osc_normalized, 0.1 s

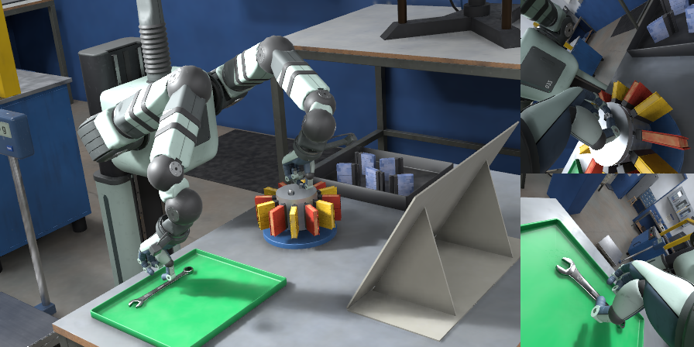R 354 -366 30, 1 1 -100, -100 4 -1, 15, tips 14 20 91, 14 59 91, 6 37 62, -8 34 55. L 459 4 103, -1 -1 -100, 94 -34 0, 2, tips 14 -29 89, 16 -50 92, 6 -38 53, -9 -36 47. Base. Camera 1416 -1277 784, -60 71 -37, 79 61 -9

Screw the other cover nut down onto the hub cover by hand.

[0.000, 0.000, 0.000, 0.000, 0.000, 0.000, 0.63, 0.000, 0.000, 0.000, 0.000, 0.000, 0.000, 0.000, 0.000, 0.000, 0.000, 0.000, 0.000, 0.000, -0.004, 0.000, 0.000, 0.002, -0.047, 1.00, 0.000, 0.000, 0.000, 0.000, 0.000, 0.000, 0.000, 0.000, 0.000, 0.000, 0.000, 0.000, 0.000, 0.000, 0.000]
